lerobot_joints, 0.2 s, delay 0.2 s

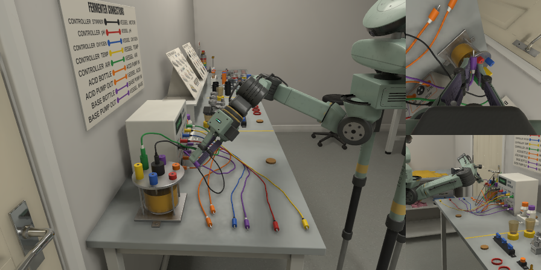R joints 32 108 -75 109 74 -72 -63, 781 266 174, 65 30 -70, 30 74 60, 13. Torso joints 596. Base. Camera 692 969 528, 9 -92 -37, -100 -8 -4
{"j1.pos": 32.3, "j2.pos": 108.2, "j3.pos": -75.2, "j4.pos": 108.9, "j5.pos": 73.7, "j6.pos": -71.8, "j7.pos": -63.4, "grip.pos": 11, "t1.pos": 596.2, "forward.pos": 0.0, "left.pos": 0.0, "turn_left.pos": 0.0}

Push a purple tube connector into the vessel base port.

{"j1.pos": 38.9, "j2.pos": 108.6, "j3.pos": -77.3, "j4.pos": 116.6, "j5.pos": 53.1, "j6.pos": -63.4, "j7.pos": -80.3, "grip.pos": 0, "t1.pos": 596.0, "forward.pos": -0.1, "left.pos": -0.1, "turn_left.pos": 0.0}
